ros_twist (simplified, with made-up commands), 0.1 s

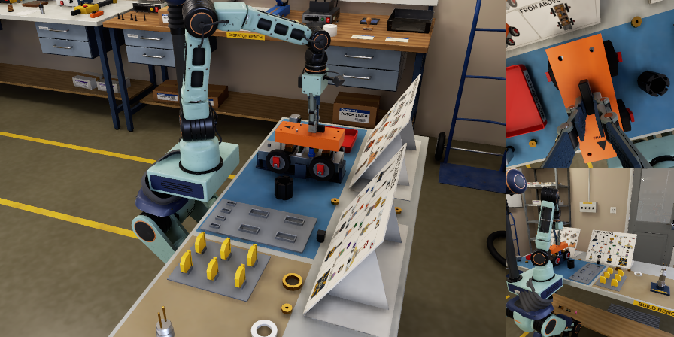R 377 149 180, 1 -1 -100, 0 -100 1, 13. Base. Camera 718 -1201 848, -33 79 -51, 93 37 -3

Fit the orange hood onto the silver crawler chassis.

twist: {linear: {x: -0.002, y: 0.001, z: -0.094}, angular: {x: 0.00, y: 0.00, z: 0.00}}
gripper: {position: 0.000}
cmd_vel: {linear: {x: 0.000, y: 0.000}, angular: {z: 0.00}}
